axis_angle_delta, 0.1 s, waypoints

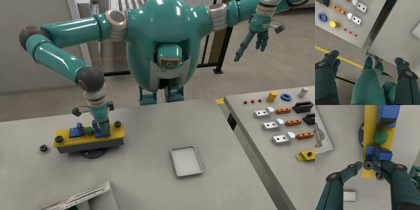R 440 -318 966, -1 0 -100, -99 -11 0, 23, tips 0 -21 145, 12 19 147, -12 20 147. L 300 270 1152, 1 0 -100, 42 -91 1, 126, tips 0 75 145, 12 -74 147, -12 -74 147. Base. Camera 918 -227 1548, -70 15 -70, 19 98 2

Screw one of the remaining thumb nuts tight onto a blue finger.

right position: 0.0 0.0 0.0; rotation: -0.07 -0.07 -1.00 0.7; gripper: 2.0; thumb: 0.0 0.3 0.1; index: 0.0 -0.2 0.0; middle: 0.0 0.2 0.0
left position: 0.0 0.0 0.0
